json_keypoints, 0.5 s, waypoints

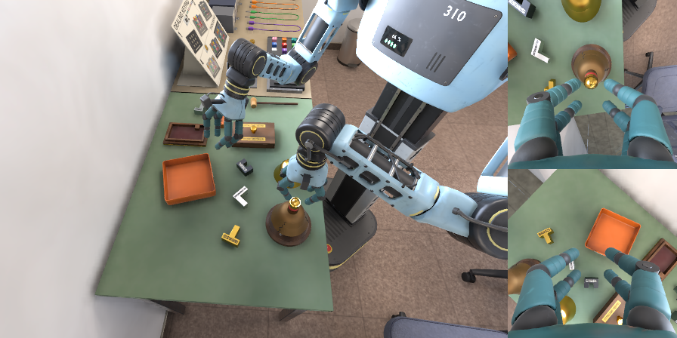R 493 -213 221, 47 3 -88, 6 -100 0, 35, tips 19 -26 131, 19 25 131, -19 25 131, -19 -25 131. L 415 36 205, 0 0 -100, -64 77 0, 31, tips 19 23 131, 19 -24 131, -19 -24 131, -19 24 131. Base. Camera 690 212 749, -34 -45 -83, -81 59 1
{"right": {"points": [436.9, -217.2, 327.4, 491.4, -185.8, 221.6, 494.9, -240.8, 221.4], "thumb": [18.6, -25.8, 131.1], "index": [18.6, 25.5, 131.5], "middle": [-18.6, 25.5, 131.5], "ring": [-18.6, -25.4, 131.5]}, "left": {"points": [415.2, 35.4, 325.3, 399.0, 55.4, 205.3, 431.5, 16.0, 205.2], "thumb": [18.6, 23.5, 130.9], "index": [18.6, -23.8, 131.4], "middle": [-18.6, -23.9, 131.4], "ring": [-18.6, 23.8, 131.4]}, "base": [0.0, 0.0, 0.000]}

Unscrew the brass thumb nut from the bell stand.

{"right": {"points": [436.9, -217.4, 327.2, 491.4, -185.6, 221.5, 495.0, -241.1, 221.3], "thumb": [18.6, -25.8, 130.7], "index": [18.6, 25.4, 131.5], "middle": [-18.6, 25.4, 131.5], "ring": [-18.6, -25.3, 131.5]}, "left": {"points": [415.8, 35.1, 316.2, 416.2, 54.0, 196.2, 416.6, 15.8, 196.3], "thumb": [18.6, 17.8, 130.9], "index": [18.6, -17.8, 131.4], "middle": [-18.6, -17.8, 131.4], "ring": [-18.6, 17.8, 131.4]}, "base": [0.1, 0.1, 0.000]}
